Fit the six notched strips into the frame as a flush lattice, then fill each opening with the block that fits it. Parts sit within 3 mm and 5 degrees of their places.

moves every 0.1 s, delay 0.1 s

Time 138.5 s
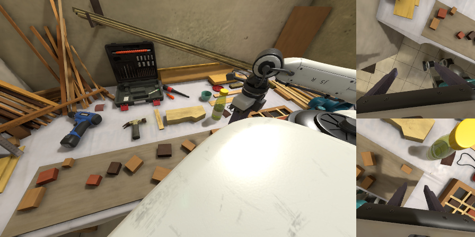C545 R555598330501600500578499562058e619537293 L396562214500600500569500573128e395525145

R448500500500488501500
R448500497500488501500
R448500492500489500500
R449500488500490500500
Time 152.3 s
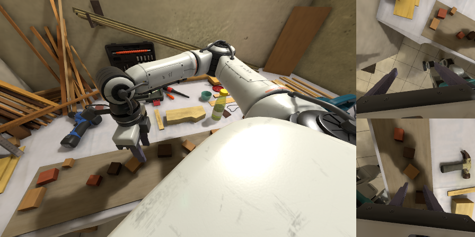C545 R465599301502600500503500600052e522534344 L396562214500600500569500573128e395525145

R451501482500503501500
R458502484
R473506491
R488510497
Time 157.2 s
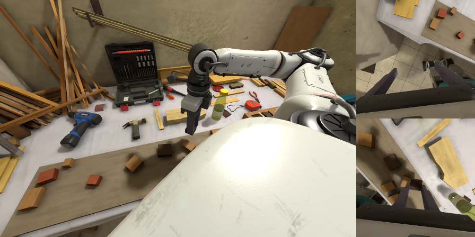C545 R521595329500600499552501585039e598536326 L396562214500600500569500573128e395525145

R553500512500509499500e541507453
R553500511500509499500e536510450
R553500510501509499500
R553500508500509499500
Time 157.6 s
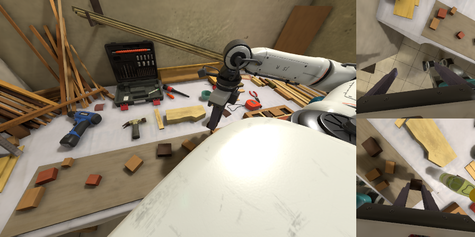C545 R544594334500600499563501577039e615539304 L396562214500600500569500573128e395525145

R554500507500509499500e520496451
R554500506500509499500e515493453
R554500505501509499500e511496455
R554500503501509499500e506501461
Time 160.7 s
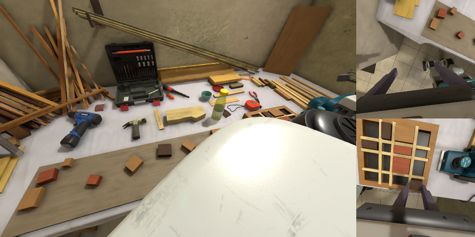C545 R653601327500600499597500526039e620555263 L396562214500600500569500573128e395525145

R500506500e498508501
R500507500e497511502
R500508500e496513502
R500510500e496513502
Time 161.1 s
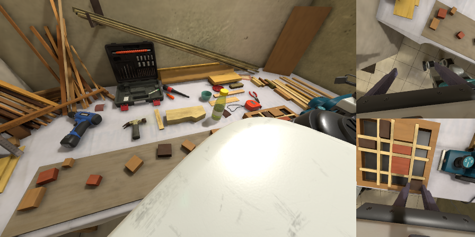C545 R653603327501600500597500526039e620559264 L396562214500600500569500573128e395525145

R500508500e497510502
R500503500e498505501
hold
hold
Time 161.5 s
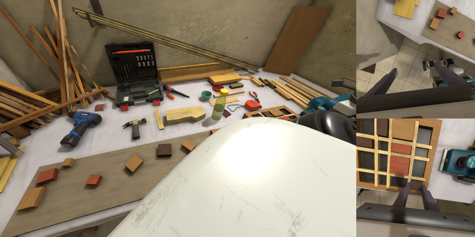C545 R653606327501600500597500526039e619562265 L396562214500600500569500573128e395525145

hold
R500501500500500500510
R500501500500500500509
hold
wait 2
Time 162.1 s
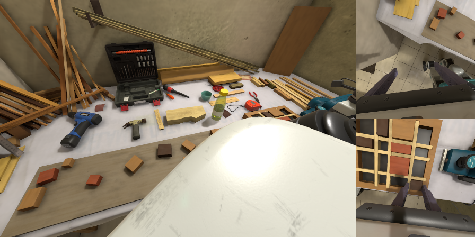C545 R653606327500600499597500526048e619562265 L396562214500600500569500573128e395525145

hold
R500495500
R500487500e504486496
R500485500e505483496
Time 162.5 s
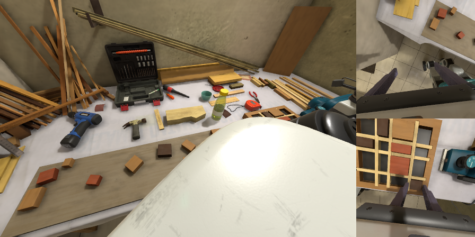C545 R653603327501600500597500526048e619559264 L396562214500600500569500573128e395525145

hold
hold
R500500500
hold
R496497501e501495498
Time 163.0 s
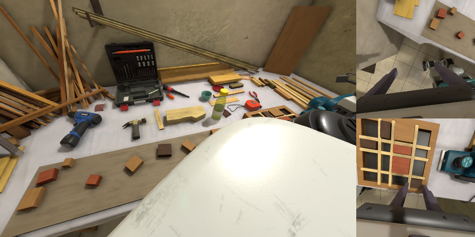C545 R653601327500600500597500526048e620557264 L396562214500600500569500573128e395525145

R490494503e502491497
R478493506500498500500e500498498
R463495510500496500500e498508501
R453497513500495500514e498508500
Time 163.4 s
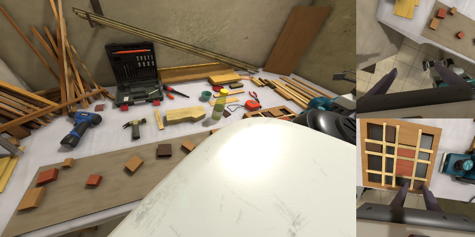C545 R646599329501600500596499528048e620557263 L396562214500600500569500573128e395525145

R449499513500495500500e501496499
R448499511500495501500e504482498
R447500510500495501500e506472499
R446500509500495501500e506466501
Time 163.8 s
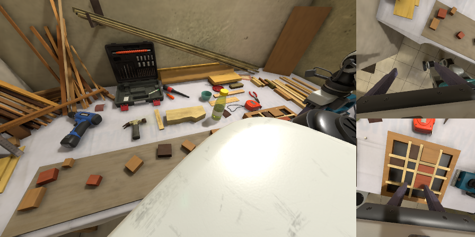C545 R623598335502600500594499535062e621550263 L396562214500600500569500573128e395525145

R445500508500495501500e504474509
R445500507500495501500e503480513
R446501505500494501500e502483517
R445500503500494502500
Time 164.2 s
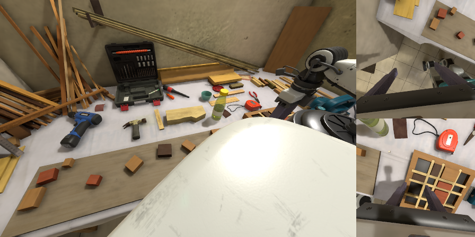C545 R600599338502600500591498542062e623540268 L396562214500600500569500573128e395525145

R445500502500495502500
R446500501500495501500
R446500499500494500500
R446500497500494501500e493501538
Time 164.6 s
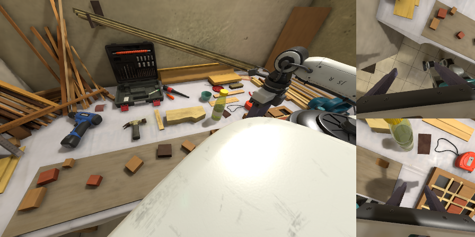C545 R576599338501600500587499550062e622538282 L396563214500600500569500573128e395525145

R446500495500495501500e490501542
R447500494500495501500e486498544
R447500493500494501500e482498546
R447499491500494501500e476499549
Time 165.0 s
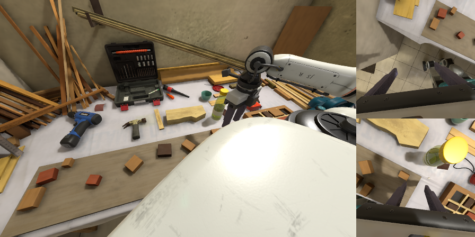C545 R552598336501600500582499557062e616537302 L396562214500600500569500573128e395525145

R447500489500495501500
R447500488500495501500
R448500486499494501500
R449500485499494501500
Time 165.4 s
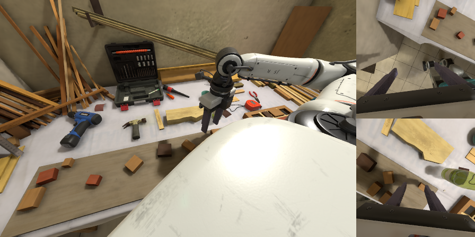C545 R529598331501600500577499564062e600537324 L396562214500600500569500573128e395525145

R449500484500495501500
R449500482500495500500e445499536
R449500480500495500500e441494531 Le500500499
R450500479500494501500e440493524
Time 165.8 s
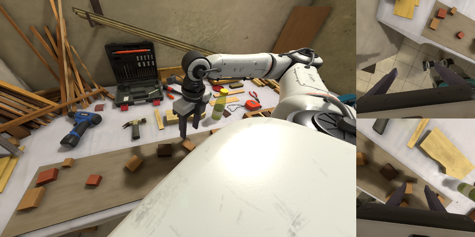C545 R507599324501600500572499570062e576536341 L396562214500600500569500573128e395525145

R451500478500494501500e440495518
R451500476500495501500
R452500475500495501500
R453500474499495501500
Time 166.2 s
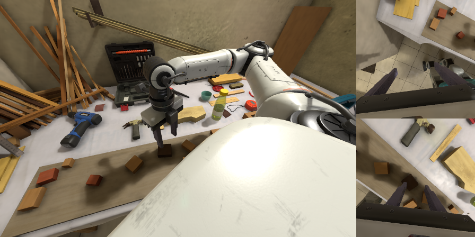C545 R485599314501600500566499575062e548534347 L396562214500600500569500573128e395525145

R453500473499495501500
R456500473500495501500
R460501474500495501500e452496489
R471504480500496501500
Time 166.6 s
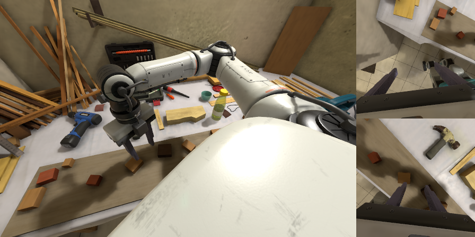C545 R465599302501600500560499580062e524534344 L396562214500600500569500573128e395525145

R484508490
R494509497
hold
hold
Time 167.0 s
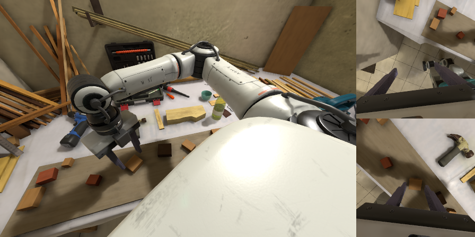C545 R459601298501600500558499581062e519534343 L396561214500600500569500573128e395525145

hold
R501509498500498500500
R501518497500496500500
R500518498
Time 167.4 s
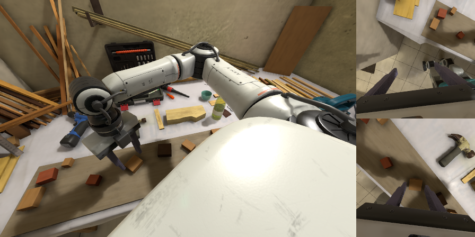C545 R459604298501600500556500583062e519536343 L396561214500600500569500573128e395525145

R500513500
R500507500
R500503500
R500500500500499500500
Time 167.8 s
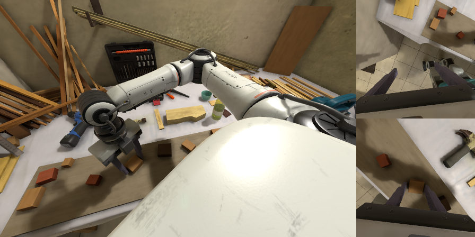C545 R459608297501600500555500583062e519538343 L396561214500600500569500573128e395525145

R500500500
hold
R500500500500500500460
R500500500500500500460
R500500500500500500460
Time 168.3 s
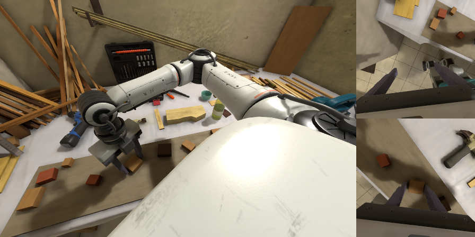C545 R459609297501600500554500584061e519538343 L396561214500600500569500573128e395525145

R500500500500500500460
R500500500500500500490
R500500500500500500490
R500500500500500500490
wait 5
R500491500
R502481501500501500500
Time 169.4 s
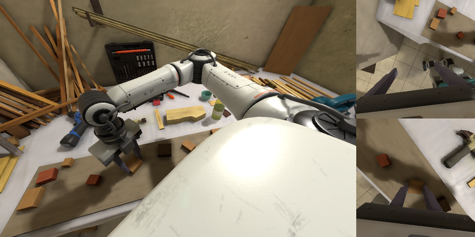C545 R459608297501600500554500584049e519537343 L396561214500600500569500573128e395525145

R512472505500502500500
R523469509500503500500
R536476515500505500500
R545487518500507499500
